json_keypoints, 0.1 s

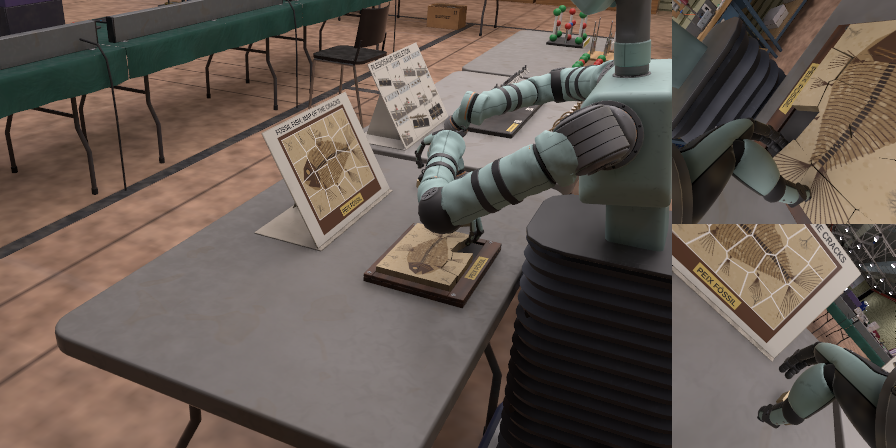R 521 -230 101, 0 0 -100, 100 -9 0, 50, tips 13 8 105, 18 71 106, 4 71 106. L 362 6 41, 23 -4 -97, 96 -13 23, 55, tips 12 -5 104, 18 -73 106, 3 -73 105. Base. Camera -55 1443 771, 41 -80 -44, -88 -47 2
{"right": {"points": [520.4, -230.0, 220.8, 485.8, -226.5, 100.8, 555.3, -232.6, 100.9], "thumb": [12.8, 8.2, 104.7], "index": [17.6, 70.6, 105.6], "middle": [3.9, 70.5, 105.6]}, "left": {"points": [334.2, 10.8, 158.0, 398.0, 1.6, 50.0, 325.4, 11.3, 32.6], "thumb": [12.2, -5.2, 104.4], "index": [17.8, -73.2, 105.5], "middle": [3.3, -73.0, 104.9]}, "base": [0.0, 0.0, 0.000]}

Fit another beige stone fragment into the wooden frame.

{"right": {"points": [521.2, -231.1, 219.9, 485.3, -228.4, 99.9, 557.2, -233.0, 99.9], "thumb": [12.7, 5.1, 104.7], "index": [17.6, 73.5, 105.6], "middle": [3.9, 73.5, 105.6]}, "left": {"points": [333.9, 11.0, 160.3, 397.7, 1.7, 52.3, 325.1, 11.5, 34.8], "thumb": [12.3, -4.9, 104.5], "index": [17.7, -72.6, 105.5], "middle": [3.3, -73.4, 104.7]}, "base": [0.0, -0.2, 0.000]}
